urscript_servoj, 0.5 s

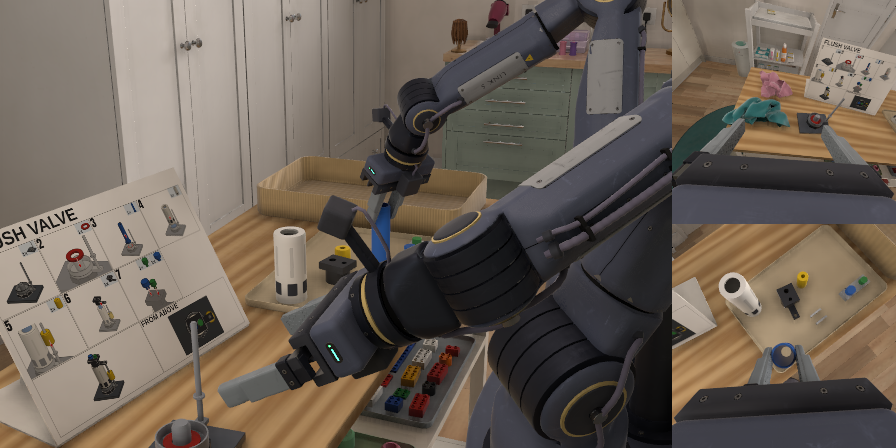R joints 35 7 32 119 123 -42 65, 432 -333 192, 37 -24 -90, -54 -84 0, 31. L joints 41 -37 -13 137 49 42 90, 295 356 302, 85 -5 -52, -1 -100 8, 110. Torso joints 504. Base. Camera -20 947 670, 36 -87 -35, -92 -38 -1
servoj([0.6128, 0.1273, 0.5638, 2.0811, 2.1407, -0.7297, 1.1364]) # right
rq_move(183) # right
servoj([0.7157, -0.6389, -0.2197, 2.3981, 0.8571, 0.7378, 1.5719]) # left
rq_move(0) # left
set_torso([0.504])
set_base([0.000, 0.000, 0.0000])

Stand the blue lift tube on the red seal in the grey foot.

servoj([0.4339, 0.1516, 0.6984, 2.0214, 2.2258, -0.8713, 1.0548]) # right
rq_move(209) # right
servoj([0.7157, -0.6393, -0.2189, 2.3983, 0.8571, 0.7375, 1.5727]) # left
